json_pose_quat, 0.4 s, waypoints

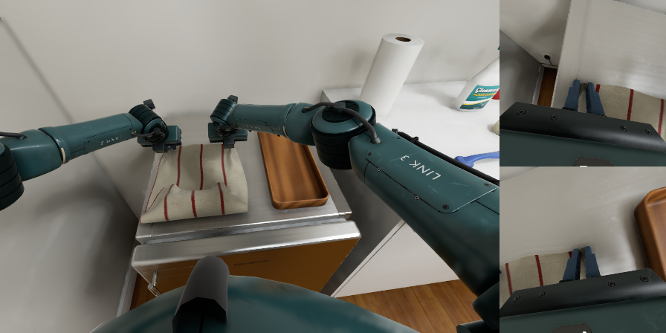R 691 -32 867, 52 -3 -85, -6 -100 -1, 11. L 703 162 867, 54 -2 -84, -6 -100 -1, 14. Base. Head -9 46. Camera 107 -12 1353, 69 -11 -72, -15 -99 0
{"right": {"position": [0.691, -0.032, 0.867], "rotation": [0.005, 0.962, -0.030, 0.271], "gripper": 0.011}, "left": {"position": [0.703, 0.162, 0.867], "rotation": [0.003, 0.959, -0.032, 0.281], "gripper": 0.014}, "base": [0.000, 0.000, 0.000], "head": [-0.153, 0.805]}

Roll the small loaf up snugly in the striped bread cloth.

{"right": {"position": [0.691, -0.032, 0.863], "rotation": [0.004, 0.963, -0.030, 0.267], "gripper": 0.003}, "left": {"position": [0.703, 0.162, 0.864], "rotation": [0.001, 0.960, -0.032, 0.276], "gripper": 0.007}, "head": [-0.150, 0.804]}
